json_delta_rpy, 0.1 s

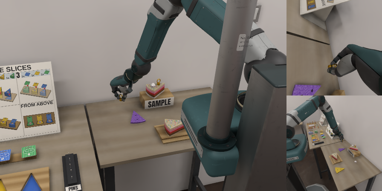R 566 334 97, 20 -11 -97, 66 75 5, 4, tips 15 32 125, 16 58 126, 6 44 67. Base. Camera -562 445 785, 84 -16 -51, -17 -98 2

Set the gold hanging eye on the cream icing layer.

{"arm": {"position": {"x": -13.8, "y": -18.7, "z": 0.6}, "rotation": {"roll": -0.1, "pitch": -0.1, "yaw": -0.8}, "grip": 0.00}}
